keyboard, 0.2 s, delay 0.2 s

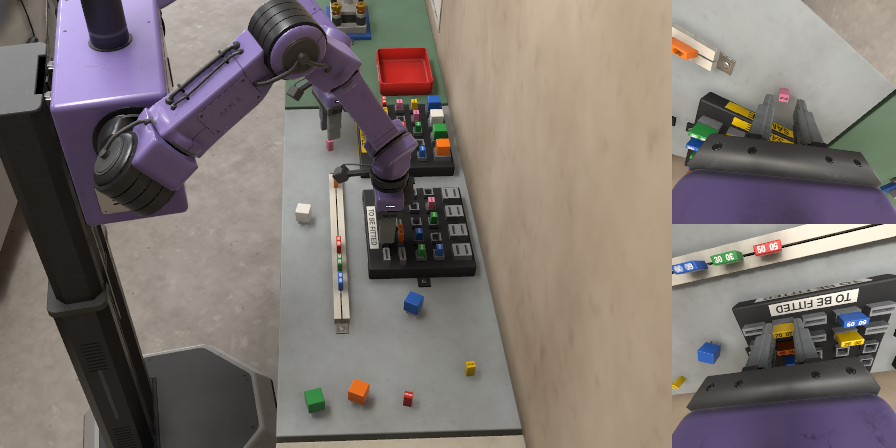R 88 1063 1071, 0 100 0, -3 0 100, 28. L -20 1069 1398, 0 100 0, -39 0 92, 30. Base. Camera 1987, -1 70 72, 100 1 0

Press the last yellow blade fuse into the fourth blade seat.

R> r14 z15
